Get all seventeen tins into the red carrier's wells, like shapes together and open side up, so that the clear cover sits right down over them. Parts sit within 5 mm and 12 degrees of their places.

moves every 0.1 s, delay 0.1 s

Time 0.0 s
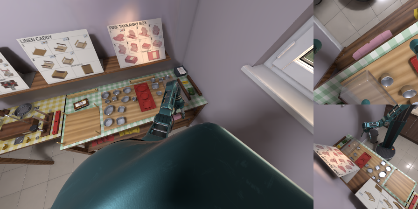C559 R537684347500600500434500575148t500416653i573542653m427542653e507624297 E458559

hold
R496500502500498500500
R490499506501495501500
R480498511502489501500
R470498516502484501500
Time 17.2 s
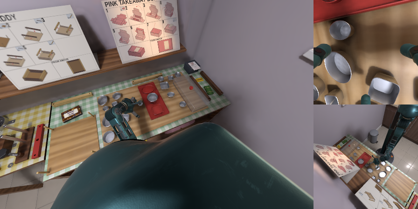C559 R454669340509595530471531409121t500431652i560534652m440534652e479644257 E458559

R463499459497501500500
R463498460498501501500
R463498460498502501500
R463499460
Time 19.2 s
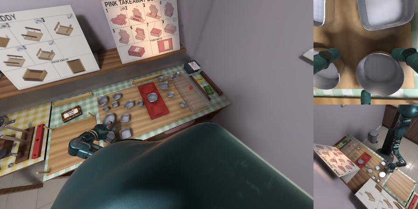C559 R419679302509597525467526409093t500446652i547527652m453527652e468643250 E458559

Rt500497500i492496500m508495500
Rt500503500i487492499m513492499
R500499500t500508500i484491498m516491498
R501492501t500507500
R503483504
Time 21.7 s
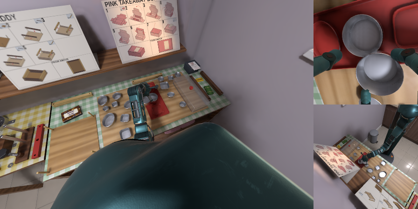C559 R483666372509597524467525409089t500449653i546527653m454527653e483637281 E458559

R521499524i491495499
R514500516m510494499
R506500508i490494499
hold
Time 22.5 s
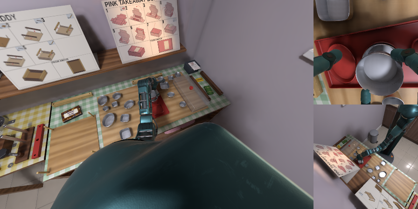C559 R493666383509597524467526409088t500449653i546527653m454526653e487632289 E458559

R502509498
R502514498i492495499m508495499
R501516499
R500515500
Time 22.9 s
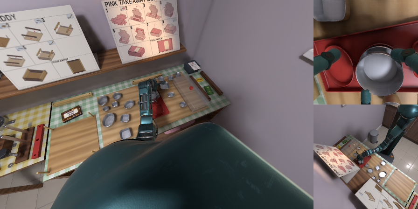C559 R494669383509597524467526409090t500446652i546527653m454527653e487633288 E458559

R499511501
R498506502
R499503502
Ri492496499m508496499
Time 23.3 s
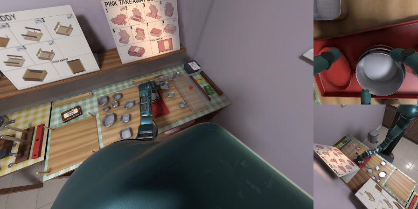C559 R494674383509597524467526409090t500446652i546527652m454527653e487633288 E458559

R500500500
Rm507496499
Rt500496500i496498499m503498499
R500499500t500490500i502501500m497501500
R500498500t500490500i505503501m495503501
R500497500i507504501m494504501
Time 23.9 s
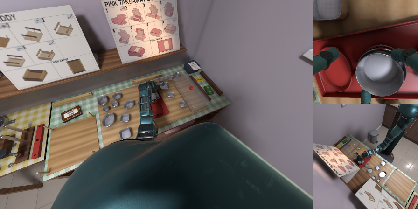C559 R494674383509597524467526409095t500442653i547527652m453527652e487633288 E458559

R498495500i507504500m494504500
R493491500500499500500m495503500
R484490500501497499500i503502500
R472493501502495499500i502501500m498501500
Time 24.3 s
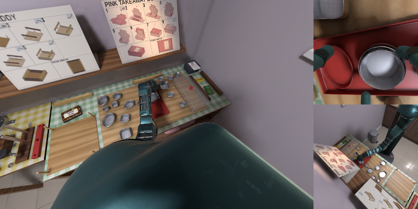C559 R492672383509597525467526409110t500436653i554531653m446531653e487633288 E458559

R461497501502494499500
R454499502502493499500
R451500502503492500500
R450500502503492500500
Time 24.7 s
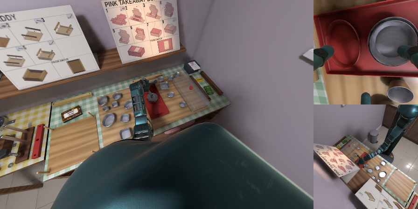C559 R477670384508596528476529407112t500436653i556532653m444532653e481632288 E458559

R449500502503492500500
R449501502503492500500
R450502502504492500500
R450502502504492500500
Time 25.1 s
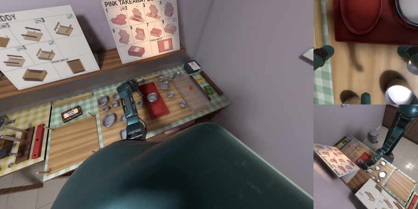C559 R455670386505594533487534407112t500436653i556532653m444532653e473630289 E458559

R450502501503492500500
R450501502503492500500
R452501502503492500500
R455501501503493501500
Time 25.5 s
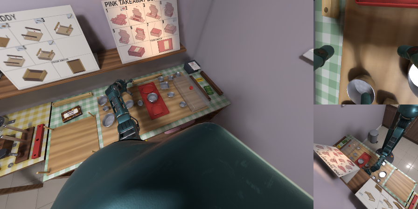C559 R435671387502593538497538407112t500436653i556532653m444532653e464626291 E458559

R462501501503494501500
R472501501502495501500
R483500500501497501500
R492500500
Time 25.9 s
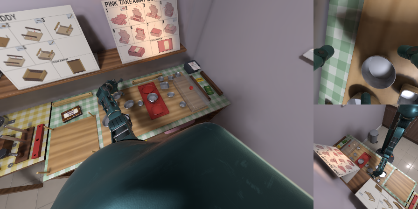C559 R416672388497591542507542409112t500436653i556532653m444532653e456620293 E458559

R498501500500499500500
hold
hold
hold
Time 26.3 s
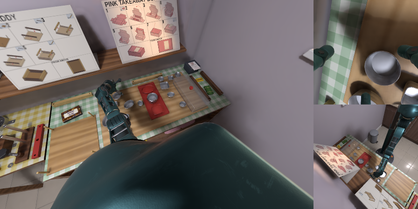C559 R414672388496591542508542410112t500436653i556532653m444532653e455619294 E458559

R501506500t500503500i499500500m501500500
R501511500t500508500i494497500m505497500
R501513500t500512500i490494500m510495500
R500512500i490494500m510494500
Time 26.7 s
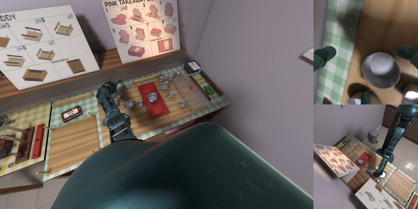C559 R414675388496591542508542410104t500441653i553530653m447531653e455618294 E458559

R500510500t500506500i490494500m510494500
R500506500t500503500i496498500m504498500
Rt500504500i496498500m504498500
Rt500504500i497498500m504498500
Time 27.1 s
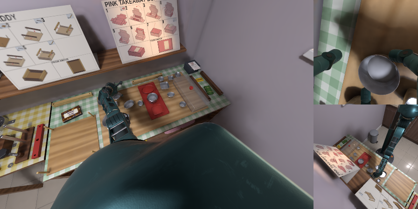C559 R414679388496591542508542410084t500449653i543525653m456525653e454617295 E458559

Rt500500499i499499500m501500500
Rt500502499i495497499m505497499
Rt500506499i490494498m510494498
R500499500t500511499i485491497m515491497
R502494499500501500500
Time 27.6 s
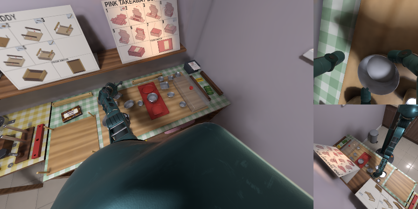C559 R414679388496591542508542410077t500455652i541524652m458524652e454617295 E458559

R507489499t500496501i499499500m502499500
R518486499500502500500
R531485498500504500500t500494501
R542485498500506500500i497498500m503498500
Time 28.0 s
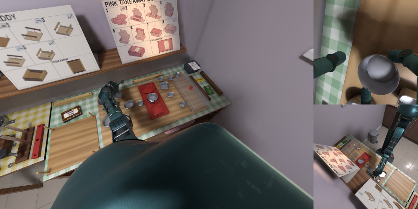C559 R420674387497591542506542410079t500455652i542524652m458524652e457621293 E458559

R547485498500506500500m504498500
R550486497500506500500i496498500
R551489497500507500500i495497500m505497500
R551492497500507499500
